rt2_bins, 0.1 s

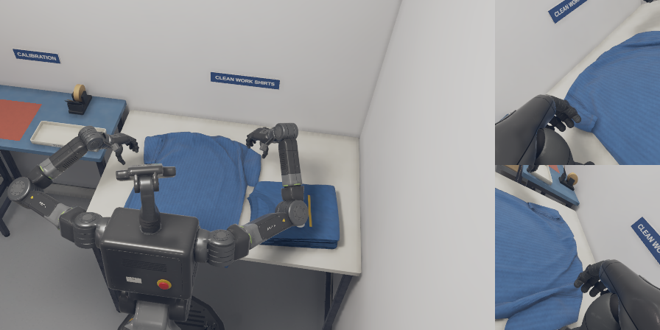R 587 -285 964, 5 7 -100, 58 81 9, 60, tips 15 9 124, 21 84 125, 4 84 125, -13 84 121, -28 87 109. L 494 228 941, 0 -19 -98, -91 41 -8, 60, tips 15 -9 124, 21 -84 125, 4 -84 126, -12 -85 122, -28 -87 109. Base. Camera -762 -369 2444, 65 6 -76, 13 -99 4

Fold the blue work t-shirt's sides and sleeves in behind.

0 128 128 128 128 128 128 94 128 128 128 128 128 128 128 128 128 128 128 128 128 128 128 128 128 128 128 128 128 99 128 127 128 128 128 128 128 129 128 128 128 128 128 128 128 128 128 128
